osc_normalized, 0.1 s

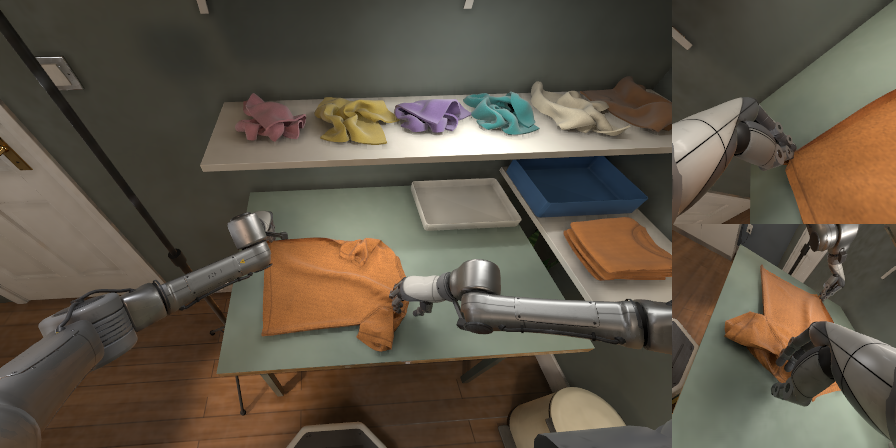R 449 -219 829, 0 0 -100, 44 90 0, 29, tips 15 28 135, 25 73 136, 7 73 136, -11 74 131. L 718 173 829, 8 1 -100, -100 -2 -9, 0, tips 18 -46 134, 26 -53 135, 6 -52 136, -11 -52 131. Base. Camera 133 -6 1574, 65 -4 -76, -6 -100 0

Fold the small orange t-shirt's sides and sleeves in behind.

[0.000, -0.002, 0.022, 0.000, 0.000, 0.000, 0.45, 0.000, 0.000, 0.000, 0.000, 0.000, 0.000, 0.000, 0.000, 0.000, 0.000, 0.000, 0.000, 0.000, 0.000, 0.000, 0.000, 0.000, 0.000, 1.00, 0.000, 0.000, 0.000, 0.000, 0.000, 0.000, 0.000, 0.000, 0.000, 0.000, 0.000, 0.000, 0.000, 0.000, 0.000]
